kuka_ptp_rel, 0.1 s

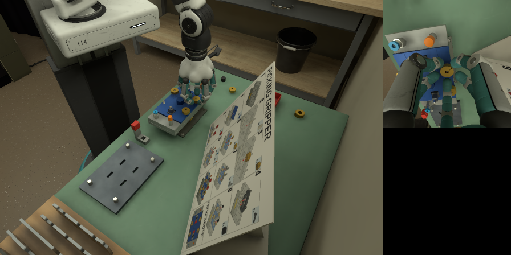R joints -28 26 129 1 25 68, 413 187 90, -1 0 -100, 76 -65 0, 30, tips 0 -23 147, 22 -7 146, 14 19 146, -14 19 147, -22 -7 147. Torso joints 775. Base. Camera 938 -186 636, -57 38 -73, 57 82 -2

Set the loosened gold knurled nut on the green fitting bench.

PTP_REL {A1 0.02, A2 0.09, A3 -0.03, A4 0.07, A5 0.04, A6 10.98}
GRIP(29.7)
